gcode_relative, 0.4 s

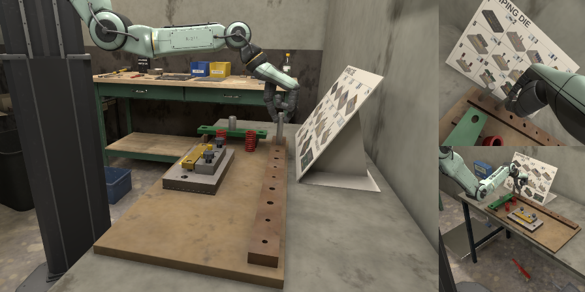R 379 619 122, 3 4 -100, 61 79 5, 0, tips 19 43 148, 22 71 150, 8 53 85, -13 48 76. Base. Camera 1065 107 321, -86 39 -33, 41 91 2

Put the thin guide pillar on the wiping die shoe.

G91 G1 X0.1 Y0.2 Z23.9 A0.0 B0.0 C0.0 S0.0
M100 (middle) 0.0 0.1 -3.7
M100 (ring) 0.0 1.0 -2.5
